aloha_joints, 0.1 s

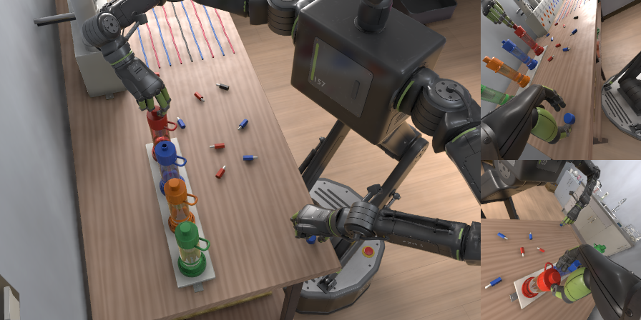R joints 85 71 -75 94 125 -90 -73, 403 -316 213, -1 0 -100, -17 98 0, 32, tips 15 23 124, 23 71 125, 7 71 125, -10 41 64, -22 40 57. L joints 92 64 -123 132 77 -30 -13, 297 145 40, 0 1 -100, -18 98 0, 34, tips 15 -22 124, 23 -72 125, 6 -72 125, -10 -40 66, -21 -39 60. Torso joints 406. Base. Camera 810 429 1120, -40 -42 -81, -73 68 0
[1.604, 1.124, -2.152, 2.310, 1.336, -0.529, -0.235, 0.36, 0.015, -0.022, 0.124, 0.023, -0.072, 0.125, 0.006, -0.072, 0.125, -0.010, -0.040, 0.066, -0.021, -0.039, 0.060, 1.480, 1.231, -1.315, 1.646, 2.183, -1.578, -1.275, 0.34, 0.015, 0.023, 0.124, 0.023, 0.071, 0.125, 0.007, 0.071, 0.125, -0.010, 0.041, 0.064, -0.022, 0.040, 0.057, 0.406, 0.000, 0.000, 0.000]

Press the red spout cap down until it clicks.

[1.605, 1.124, -2.152, 2.310, 1.337, -0.529, -0.236, 0.36, 0.015, -0.023, 0.125, 0.023, -0.072, 0.125, 0.006, -0.072, 0.125, -0.010, -0.040, 0.065, -0.021, -0.039, 0.060, 1.489, 1.212, -1.304, 1.679, 2.183, -1.564, -1.222, 0.34, 0.015, 0.023, 0.124, 0.023, 0.071, 0.125, 0.007, 0.071, 0.125, -0.010, 0.040, 0.065, -0.022, 0.040, 0.058, 0.406, 0.000, 0.000, 0.000]
